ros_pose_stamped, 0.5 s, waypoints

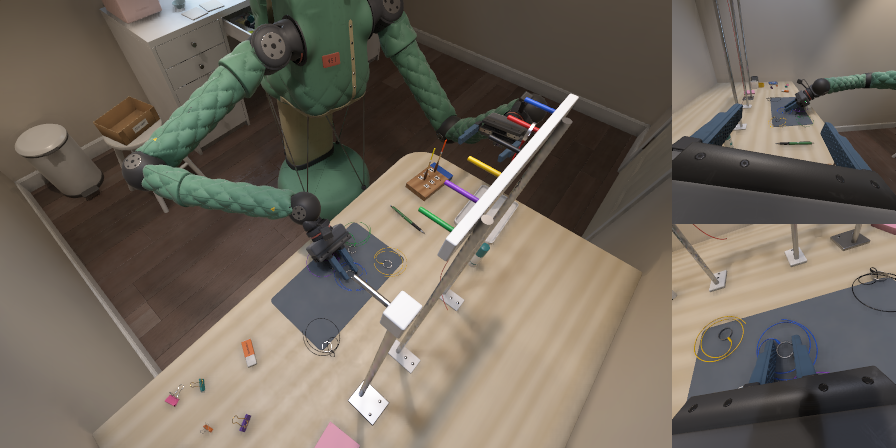R 785 -433 777, 82 11 -56, 14 -99 0, 23. L 774 1 978, 7 -100 -7, -98 -5 -21, 110. Camera 1077 -687 1590, -45 32 -83, 58 81 0
right_pose: {position: {x: 0.7846, y: -0.4333, z: 0.7773}, orientation: {x: -0.882, y: -0.062, z: -0.466, w: 0.032}}
right_gripper: {position: 0.0230}
left_pose: {position: {x: 0.7740, y: 0.0014, z: 0.9781}, orientation: {x: 0.478, y: -0.554, z: 0.544, w: 0.409}}
left_gripper: {position: 0.1100}

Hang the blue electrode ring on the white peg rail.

right_pose: {position: {x: 0.7862, y: -0.4308, z: 0.8309}, orientation: {x: -0.862, y: -0.071, z: -0.500, w: 0.033}}
right_gripper: {position: 0.0000}
left_pose: {position: {x: 0.7741, y: 0.0012, z: 0.9781}, orientation: {x: 0.478, y: -0.554, z: 0.545, w: 0.409}}
